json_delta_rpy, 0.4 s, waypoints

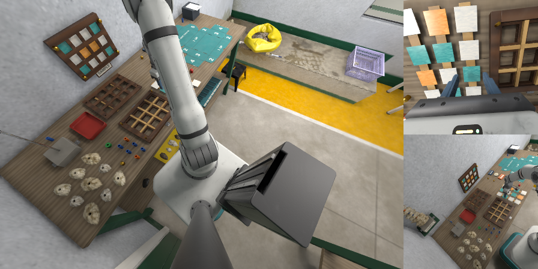R 518 -227 880, 0 0 -100, -16 99 0, 56. Base. Camera -38 104 1486, 26 -32 -91, -77 -63 0

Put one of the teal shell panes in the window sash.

{"arm": {"position": {"x": -0.9, "y": 2.4, "z": -39.3}, "rotation": {"roll": 0.0, "pitch": 0.0, "yaw": -1.7}}, "base": {"forward": -0.1, "left": 0.0, "turn_left": 0.0}}
